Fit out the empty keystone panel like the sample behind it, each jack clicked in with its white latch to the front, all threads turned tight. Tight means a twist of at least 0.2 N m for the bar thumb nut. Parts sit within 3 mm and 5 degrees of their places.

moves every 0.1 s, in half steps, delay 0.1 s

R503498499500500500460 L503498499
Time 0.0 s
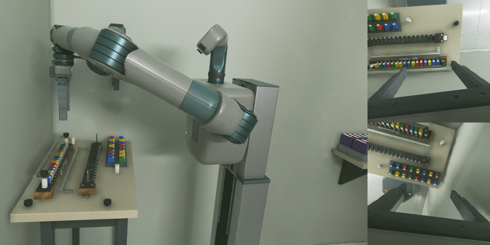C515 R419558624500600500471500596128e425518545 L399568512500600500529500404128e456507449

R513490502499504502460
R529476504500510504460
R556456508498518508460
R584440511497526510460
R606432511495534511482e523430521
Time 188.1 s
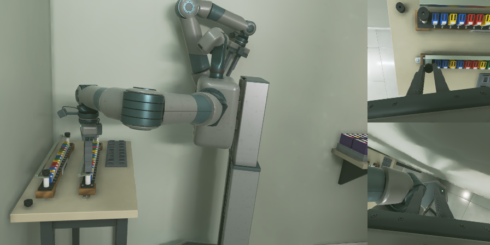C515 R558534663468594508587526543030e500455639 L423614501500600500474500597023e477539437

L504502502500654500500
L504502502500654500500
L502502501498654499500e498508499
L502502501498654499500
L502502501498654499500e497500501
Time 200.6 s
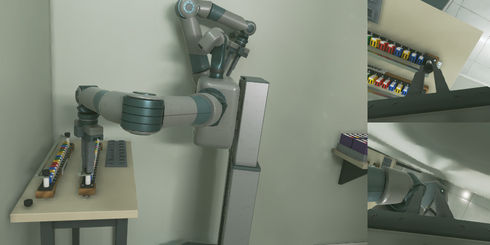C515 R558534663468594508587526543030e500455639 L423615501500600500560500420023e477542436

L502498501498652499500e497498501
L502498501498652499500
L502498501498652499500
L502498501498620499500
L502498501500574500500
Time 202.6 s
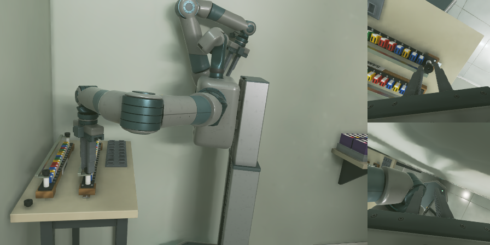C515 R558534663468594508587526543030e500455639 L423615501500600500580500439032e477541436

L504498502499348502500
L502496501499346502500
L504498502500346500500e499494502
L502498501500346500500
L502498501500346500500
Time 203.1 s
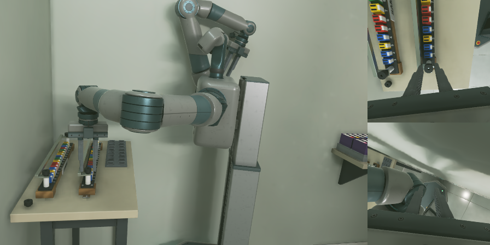C515 R558534663468594508587526543030e500455639 L423615501500600500592500540032e477541436

L501498503499346502500e500494500
L501498503499348502500
L501496503499348502500
L504498502499348502500e499496502
L504498502500346500500
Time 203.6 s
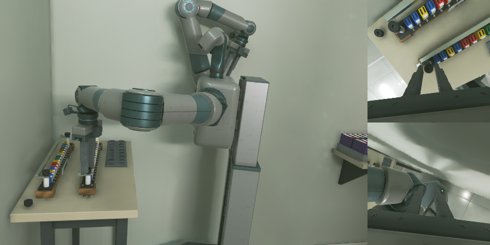C515 R558534663468594508587526543030e500455639 L422615501500600500509500600032e476540437

L504498502500346500500
L502496501500346500500e499494502
L502498501499346502500
L502498501499350502500
L502498501499386502500
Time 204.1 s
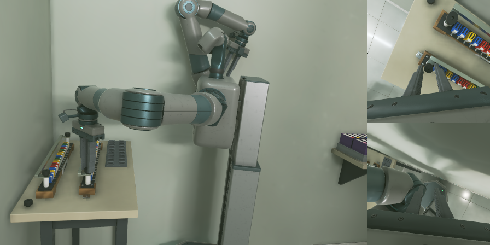C515 R558534663468594508587526543030e500455639 L423615501500600500417500556032e477539437

L502498501500434500482
L502498501500510500500e499494502
L503498504500576500500e495496504
L503498504500624500500
L503498504500644500500
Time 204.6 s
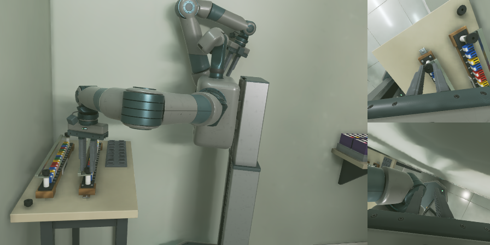C515 R558534663468594508587526543030e500455639 L423615501500600500403500525024e477539437

L504498502498652499500e497502501
L504498502498652499500
L504498502498654499500
L504498502498654499500e497504501
L504498502498654499500
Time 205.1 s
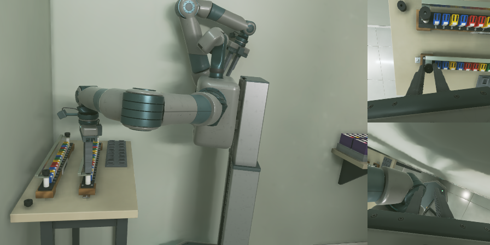C515 R558534663468594508587526543030e500455639 L422615501499600500471500596024e477540436

L504498502498654499500
L504498502498654499500e496498503
L504498502498654499500
L504498502500652500500
L504498502500652500500
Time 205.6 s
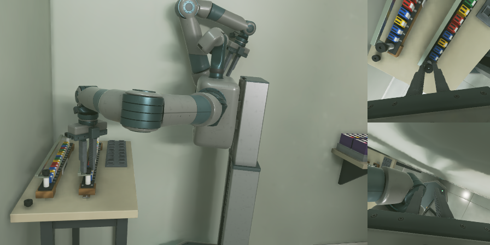C515 R558534663468594508587526543030e500455639 L423615501500600500570500571024e477540436

L504498502500652500500e496504503
L502498501500654500500
L502498501500654500500
L502498501500654500500e496502503
L502498501500654500500
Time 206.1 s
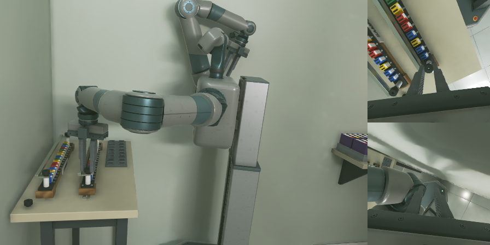C515 R558534663468594508587526543030e500455639 L423615501500600500596500473024e477541436

L502498501500654500500
L502498501500654500500e496502503
L502498501498654499500
L502498501500652500500
L502498501500618500500
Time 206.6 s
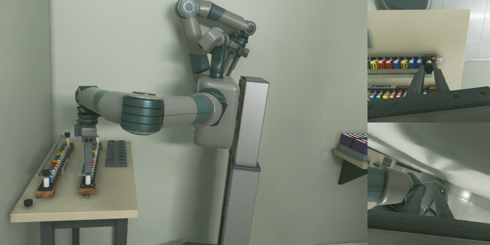C515 R558534663468594508587526543030e500455639 L423615501500600500523500403024e477542436

L502498501500572500500
hold
hold
hold
hold
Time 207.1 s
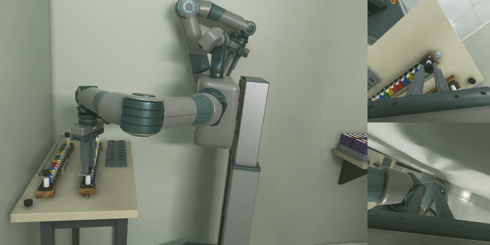C515 R558534663468594508587526543030e500455639 L423615501500600500471500404024e477543436

L501498503500454500510e499490502
L501498503500408500508
L501496503500368500500
L504496502500354500500
L504496502500350500500e499494502
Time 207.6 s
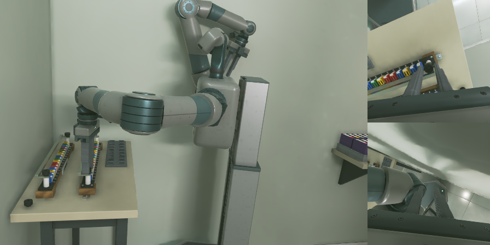C515 R558534663468594508587526543030e500455639 L422615501500600500509500400032e477542436

L504498502500350500500
L504498502500350500500
L501498503500350500500e500494500
L502498501500348500500
L501498503499348502500
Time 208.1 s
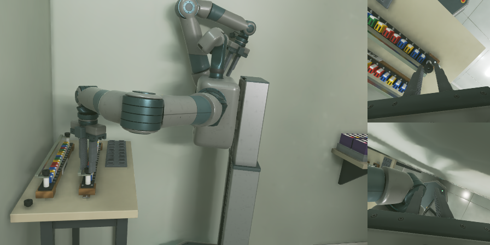C515 R558534663468594508587526543030e500455639 L423615501500600500590500457032e477541436

L504498502499348502500
L504498502499350502500e499494502
L504498502500350500500
L501498503500350500500
L501496503500348500500e500494500
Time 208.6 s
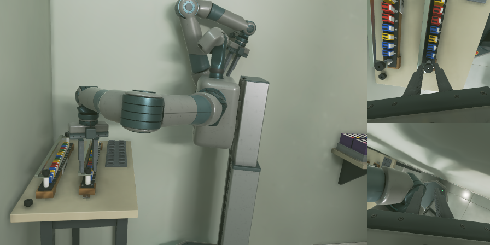C515 R558534663468594508587526543030e500455639 L423615501500600500582500557032e477541436

L502496501500348500500
L502496501499348502500
L502498501499350502500e499496502
L504498502499350502500
L504498502500350500500
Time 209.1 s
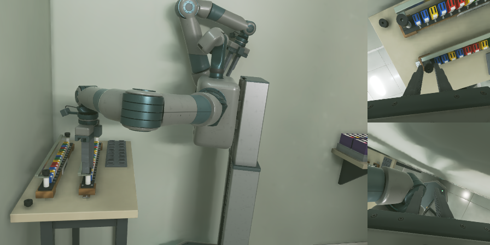C515 R558534663468594508587526543030e500455639 L423615501500600500491500600032e477540437

L504498502500348500500e499494502
L502498501500348500500
L501498503500354500500
L501498503500392500500
L501498503500442500482
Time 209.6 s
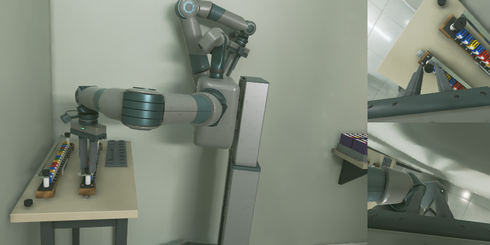C515 R558534663468594508587526543030e500455639 L423615501500600500409500542032e477539437

L502498501500518500500e499492502
L502498501500582500500
L502498501500626500500
L502496501500644500500
L502498501500650500500e497504501
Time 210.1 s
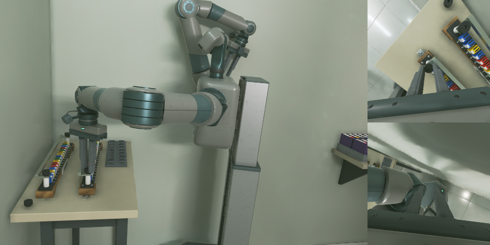C515 R558534663468594508587526543030e500455639 L423615501500600500414500550023e477539437

L502498501500652500500
L502498501500652500500
L502498501500652500500e501504498
L502498501500652500500
L501498503500654500500
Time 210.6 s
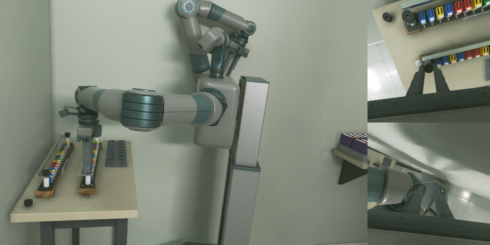C515 R558534663468594508587526543030e500455639 L423615501500600500500500600023e477540437

L501496503500654500500e501500498
L501496503500654500500
L501498503500652500500
L501498503500652500500
L503498504501652498500e501500498
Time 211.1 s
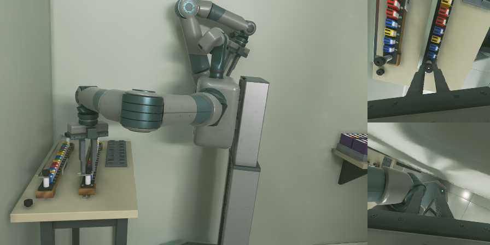C515 R558534663468594508587526543030e500455639 L423615501500600499588500548023e476541437

L503498504501654498500
L503498504501654498500
L504498502501654498500
L504498502500652500500e499500502
L504498502500652500500
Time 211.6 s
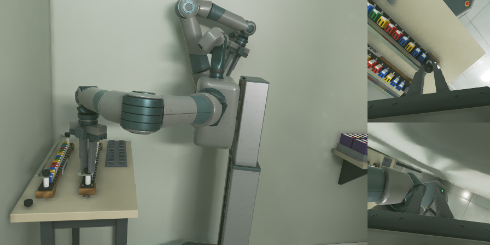C515 R558534663468594508587526543030e500455639 L423615501500600500585500447023e477542436

L504498502500648500500
L504498502500612500500
hold
hold
hold
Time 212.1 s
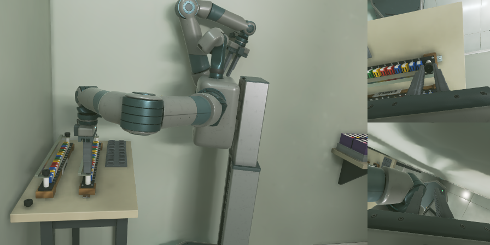C515 R558534663468594508587526543030e500455639 L422615501500600500514500401023e477542436

hold
hold
L504498502498504499514
hold
hold
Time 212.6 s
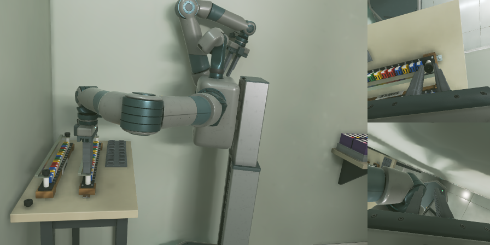C515 R558534663468594508587526543030e500455639 L423615501500600500511500401037e477542436

hold
L496484498500492500500
L489460490501472498500
L473446477502440496500
L452454458504406493500e498482504
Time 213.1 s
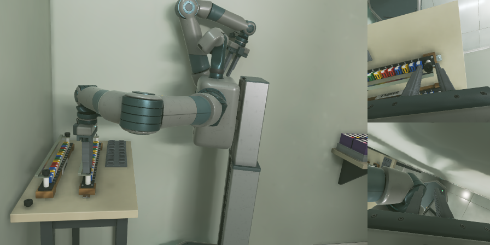C515 R558534663468594508587526543030e500455639 L422614501501600500514500401037e476542436

L435474442505380491500e495486504
L424488434507366490500
L420496432508360493500
L418498431510358494500
L416498431511358496500e497506501
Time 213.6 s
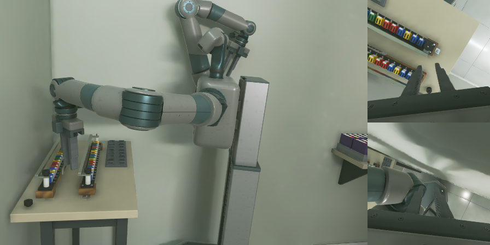C515 R558534663468594508587526543030e500455639 L409608490505600506580500440037e476540437

L415496430512358499500e500502500
L412498431512358504500
L412502431511358505500
L424524439508374506500
L448560456506412505500
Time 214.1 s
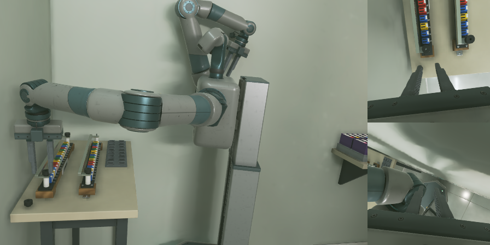C515 R558534663468594508587526543030e500455639 L392608476495599516594500534037e475541437

L472590475503450504500e496528498
L489604490e493528501
L497588496
L502556501
hold
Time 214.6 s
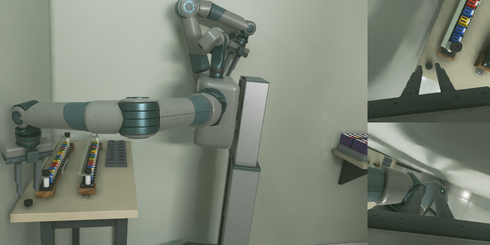C515 R558534663468594508587526543030e500455639 L384624470487598515573499568037e474546437

L503504504499500502500
L504498502
hold
L502498501
L502508501
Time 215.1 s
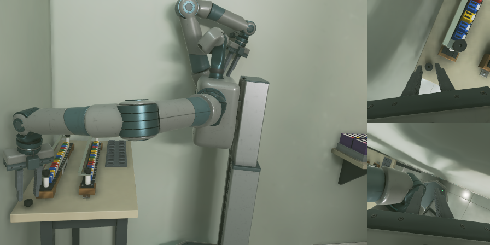C515 R558534663468594508587526543030e500455639 L385627470486598514573500568037e474547437

L502520501
L503526504
L503522504
L504514502
hold
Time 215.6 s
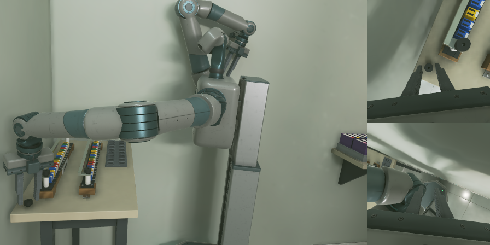C515 R558534663468594508587526543030e500455639 L385631470487598514573500568037e474548437

L502500501
L502498501500500500462
hold
hold
hold
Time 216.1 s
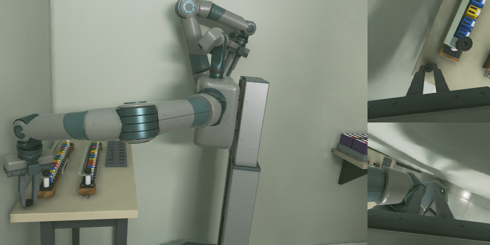C515 R558534663468594508587526543030e500455639 L385632470487598514573500568023e474548437

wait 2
L501486503
L501470503
L501438503
L504408502
L503384504
L504378509e505456503
